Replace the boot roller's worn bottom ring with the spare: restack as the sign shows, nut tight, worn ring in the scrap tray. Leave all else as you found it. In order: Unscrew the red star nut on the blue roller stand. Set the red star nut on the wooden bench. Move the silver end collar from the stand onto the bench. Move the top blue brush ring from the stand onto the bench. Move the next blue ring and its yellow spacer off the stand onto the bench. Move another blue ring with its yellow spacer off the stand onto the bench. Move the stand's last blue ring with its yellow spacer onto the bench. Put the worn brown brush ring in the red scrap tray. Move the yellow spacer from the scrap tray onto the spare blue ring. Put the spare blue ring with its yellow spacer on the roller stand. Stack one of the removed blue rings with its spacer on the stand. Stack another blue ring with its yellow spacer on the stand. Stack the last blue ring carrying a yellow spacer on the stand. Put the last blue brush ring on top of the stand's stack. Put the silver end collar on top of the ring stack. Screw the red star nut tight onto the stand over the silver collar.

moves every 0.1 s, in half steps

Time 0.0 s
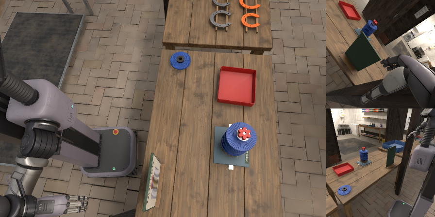C567 R413671246500600500600500503081t513490603i518589604m503590605r489590602e352688227

R500500502
Rm500499500
Ri498500500m500484499r500491501
R502498504i496500500m500463488r500464495
Ri496500500m501453468r502447473
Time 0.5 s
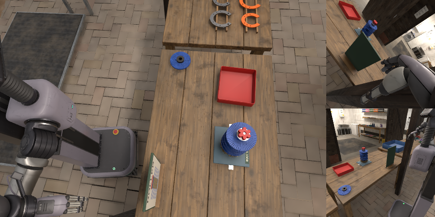C567 R413671246500600500600500504073t513490603i515589604m503561599r489565601e352688227

Ri497500500m502465463r502457456
Rm501485473r502481464
Rr501496482
Rm500499494r500499494
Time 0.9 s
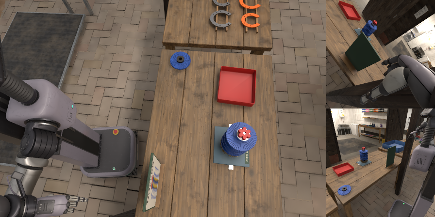C567 R413671246500600500600500503061t513489603i513589604m505537566r492533560e352688227

Rr500500495
R500494502
R500480502r500501498e500482500
R500462502e502464500
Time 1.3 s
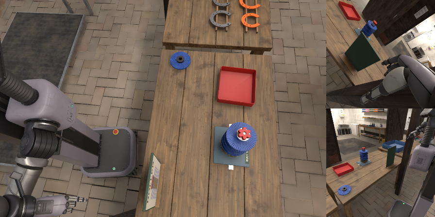C567 R413670246500600500600500503061t513489603i513589604m505536563r491534556e353687227

R502448502e502450500
R502448504e496448502
R502460504e494458503
hold
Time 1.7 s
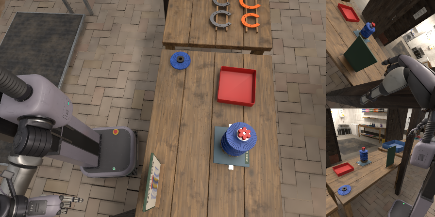C567 R413662246500600500600500504061t513489603i513589604m505536563r491534556e352679227

R500492502
hold
hold
hold
B502501500
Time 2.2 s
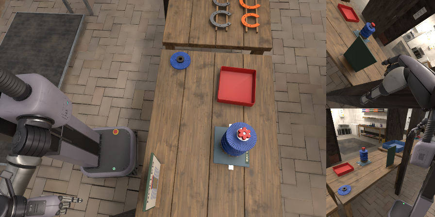C567 R413662246500600500600500503061t513489603i513589604m505536563r491534556e352678227

B508504500
B517510500
B527516500
B536520499
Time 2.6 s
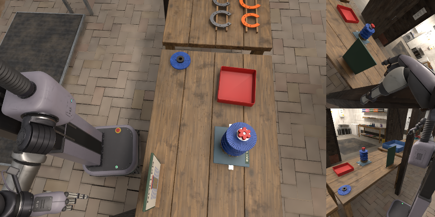C567 R419661250500600500600500503061t513489603i513589604m505536563r491534556e359678231

B543524499
B549527499
B554530500
B556532500
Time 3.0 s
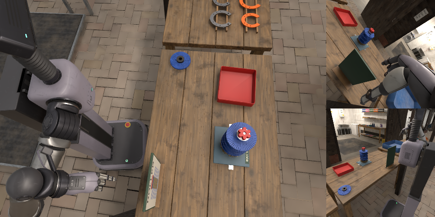C567 R440661262500600500600500503061t513489603i513589604m505536563r491534556e379678243

B557532499
B557532499
B555531499
B551528500
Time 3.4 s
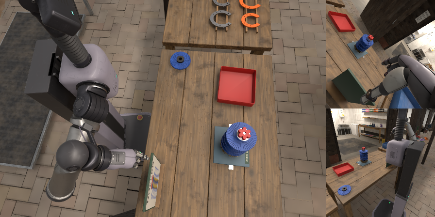C567 R465661277500600500600500503061t513489603i513589604m505536563r491534556e403678258

B545525500
B538522499
B531518499
B522512500
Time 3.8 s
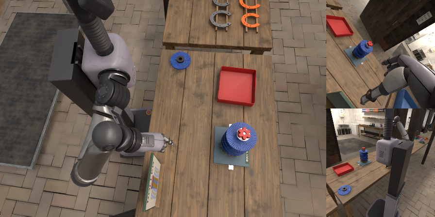C567 R483662288499600500600501503061t513489603i513589604m505536563r491534556e420678269

B512507500
hold
hold
hold
